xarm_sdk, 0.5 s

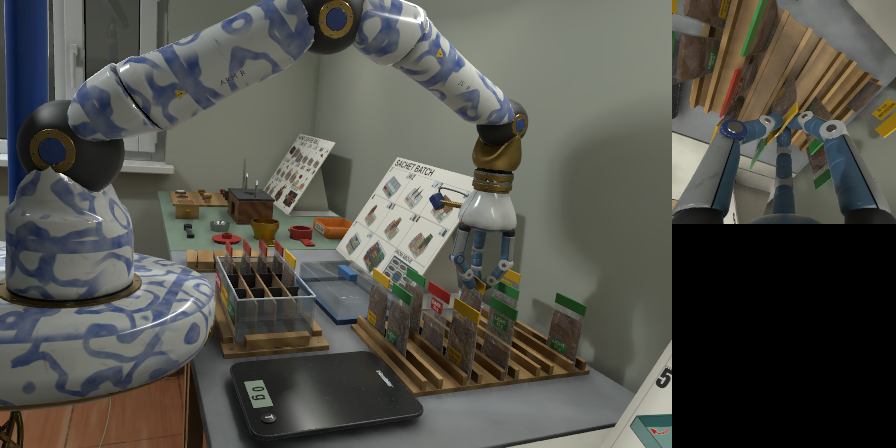R 643 146 123, 1 1 -100, 97 26 1, 5, tips 0 -11 146, 9 6 145, -9 5 146. Base. Camera 316 -609 367, 11 97 -21, 99 -10 9
arm.set_servo_cartesian([643.5, 145.6, 123.3, 179.4, -0.6, 104.9])
arm.set_gripper_position(28)
arm.move_thumb(0.0, -10.6, 145.9)
arm.move_index(9.1, 5.6, 145.5)
arm.move_middle(-8.5, 4.8, 146.1)
base.move(0.0, 0.0, 0.0)

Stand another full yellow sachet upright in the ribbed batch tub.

arm.set_servo_cartesian([636.3, 147.4, 213.1, 179.4, -0.5, 104.9])
arm.set_gripper_position(19)
arm.move_thumb(0.0, -9.8, 145.5)
arm.move_index(8.9, 5.4, 145.4)
arm.move_middle(-7.4, 4.1, 145.6)
